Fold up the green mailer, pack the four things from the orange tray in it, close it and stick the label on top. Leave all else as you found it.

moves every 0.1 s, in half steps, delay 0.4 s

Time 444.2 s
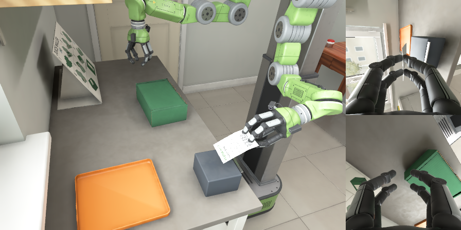C536 R462617513500600500591500459030t518477646i518523647m482523647r482477647e533569541 L556619386409534477533594508000t519504646i518492646m482495646r482506646e613612476

L422494540500498500500
L400492550500496500500
L389492559
L390492564499496502500
L395494569499496502500
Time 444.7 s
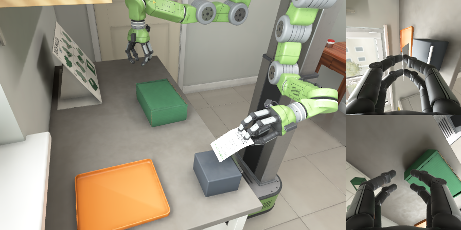C536 R463617513499600500591500459030t518477646i518523647m482523647r482477647e533569541 L551618388409534477533594508000t519504646i518492646m482495646r482506646e614612478

L399494577
L405494585500498500500
L411496593500496500500
L420496602499496502500t500493496i500512494r500490495
L428498610499498502500
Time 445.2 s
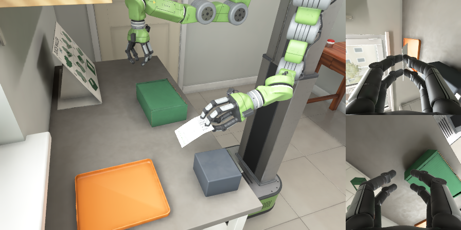C536 R462617513499600500591500459030t518477646i518523647m482523647r482477647e533569541 L523617403410534474533594510000t519504646i518492646m482495646r482506646e623611481

L441498616499498502500
L452500622
L466502625500498500500
L478504627
L492504627502498501500
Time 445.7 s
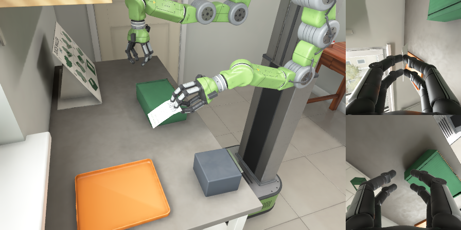C536 R462617513499600500591500459030t518477646i518523647m482523647r482477647e533569541 L500617427411534471533594511000t519504646i518493646m482495646r482506646e627610473

L504506628502498501500
L518504626500498500500
L528506619500498500500
L530504596
L526504568
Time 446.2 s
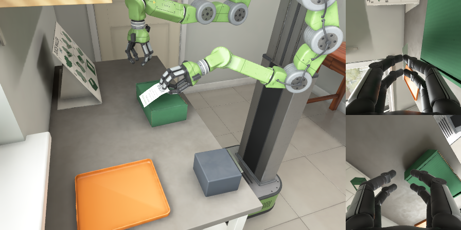C536 R462617513500600500591500459030t518477646i518523647m482523647r482477647e533569541 L492618460411534469532594511000t519504645i518493646m482495646r482506646e622611466

L515502535
hold
L502500501500500500500
L501500498
hold
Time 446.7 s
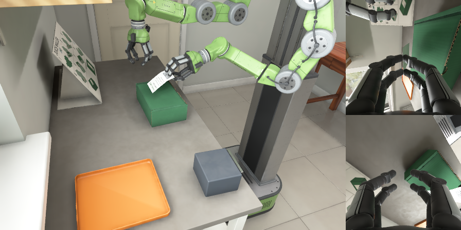C536 R462617513500600499591500459030t518477646i518523647m482523647r482477647e533569541 L497619487412534467532594511000t519504645i518493646m482495646r482506646e616612466

L502500499
R503498497 L505498497 B500499500
R504498493 L504498493t500493498m500514493r500490496 B500496500
R506500487 L506500487 B500493500
R506500485 L506500485 B500491500
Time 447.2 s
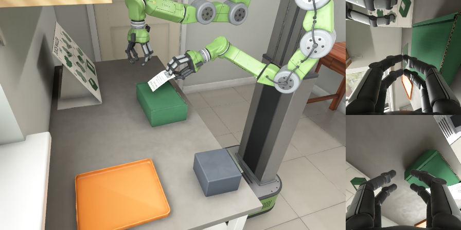C536 R462617513500600499591500459030t518477646i518523647m482523647r482477647e533569542 L498619489412534467532594512000t519504645i518493646m482495646r482506646e615612466

R509498484 L507498483 B500489500
R511498478500500500500 L511498478 B500487500
R512498474 L512500474 B500486500
R510498472 L510498472 B500485500
R510498472500500500500 L510498472 B500484500
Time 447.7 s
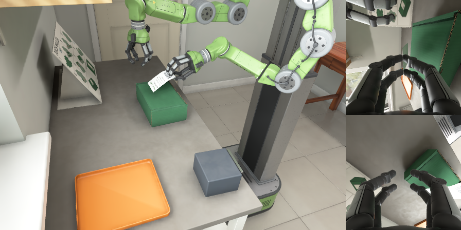C536 R462617512500600500591500459030t518477646i518523647m482523647r482477647e533569543 L498619488412534467532594512000t519504646i518492646m482495646r482507646e616612467

R512498474 L512498474 B500484500
R512500474 L511500476 B500485500
R511498476 L509500476 B500487500
R508498479 L509498478 B500488500
R507498481 L510498480 B500490500
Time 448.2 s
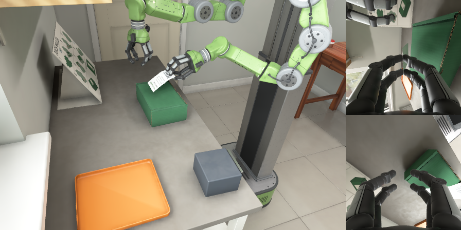C536 R462617513500600500591500459030t518477646i518523647m482523647r482477647e531569546 L498619488412534467532594512000t519504646i518492646m482495646r482507646e619611472

R506498485 L508500486 B500493500
R507498492 L505500491 B500496500
hold
hold
R502500499
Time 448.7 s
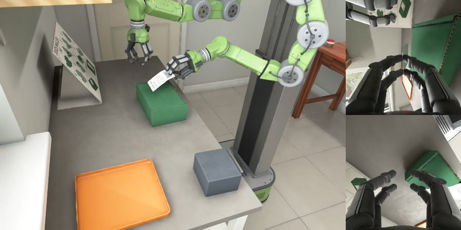C536 R462617513500600500591500459030t518477646i518523647m482523647r482477647e529568550 L497619489412534467532594512000t519504646i518492646m482495646r482507646e622610477

hold
hold
hold
Rt500504500i500495500m500495500r500505500 L500504500
R502500499 L496510499
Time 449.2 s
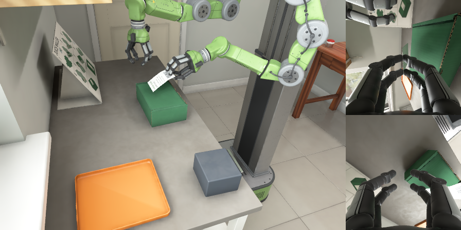C536 R462617513500600500591500459030t518477646i518523647m482523647r482477647e529569551 L498619489412534467532594512000t519504646i518492646m482495646r482507646e622610478

R507502490t500502500i500495499m500495499r500505499 L493518496
R513504477t500511496i500483493m500483493r500517493 L491522495
R523510457t500503499i500495498m500495498r500505498 L493526496501500498500t500493496r500490496
R532516439t500508497i500488496m500488496r500512496 L493526496501500496500
R538518428t500495503i500508504m500508504r500492504 L497528497505500491500
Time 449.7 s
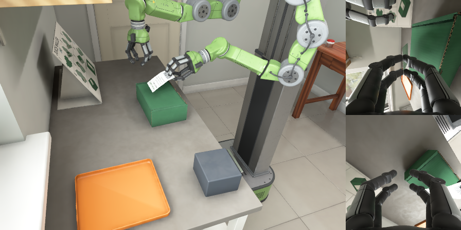C536 R462617513500600500591500459024t518480646i518520647m482520647r482480647e528569551 L497620489412534467532594512000t519504646i518492646m482495646r482507646e622610478

R536518425t500496502 L499526498506500487500
R536518425m500509503r500491503 L502524501507500481500
R536520427 L504522501509500476500
R533526437 L503516503509500476500
R527534450i500501500 L503512503509500476500
